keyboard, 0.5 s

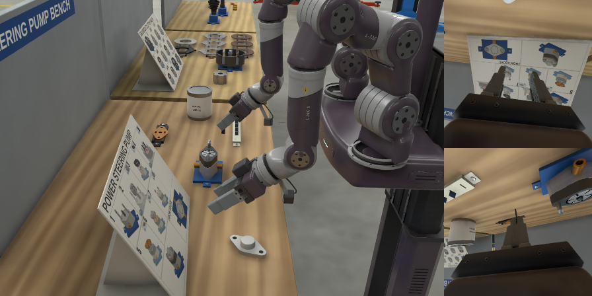R 16 619 1346, -65 74 19, -27 1 -96, 1. L 6 580 859, -74 65 15, -20 0 -98, 52. Base. Camera 729, 1 46 89, 100 -2 0

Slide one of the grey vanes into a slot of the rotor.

R> a43 r29 s89 k1 e13 x1
